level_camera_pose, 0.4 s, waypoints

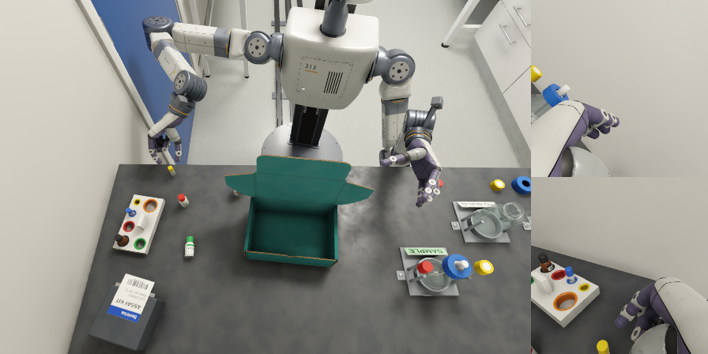R -280 752 452, 11 77 -63, -98 0 -18, 23, tips 15 20 125, 15 73 125, 6 44 74, -10 40 66, -22 39 59. L 333 603 312, -82 -8 -57, -58 7 81, 96, tips 15 12 123, 21 -106 124, 4 -106 125, -13 -107 122, -28 -104 102. Base. Camera 1638, 1 89 46, 100 -1 0
R430688363511577437402500482023t500500500i500500500m500500500r500500500l500500500 L583651328418492443442507581096t500500500i500500500m500500500r500500500l500500500 B500500500

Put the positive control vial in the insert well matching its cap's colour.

R430693359511577437402500483013t500507500i500494500
